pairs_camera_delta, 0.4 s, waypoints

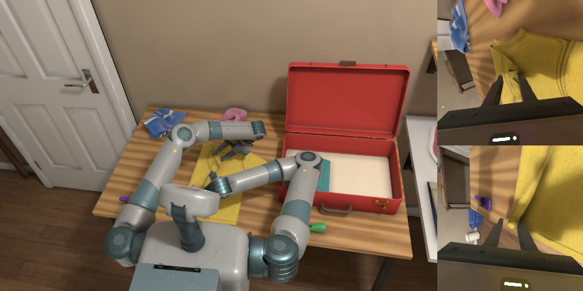R -147 267 1519, -60 43 67, 77 55 34, 40. L 0 47 1707, -61 43 67, 76 55 34, 40. Base. Camera 2050, -11 -69 -72

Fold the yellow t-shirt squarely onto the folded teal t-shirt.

R: position x=+36 y=-4 z=-16 rotation rx=-0.1 ry=+1.0 rz=-1.0 | L: position x=+36 y=-4 z=-16 rotation rx=-0.5 ry=+0.8 rz=-0.8
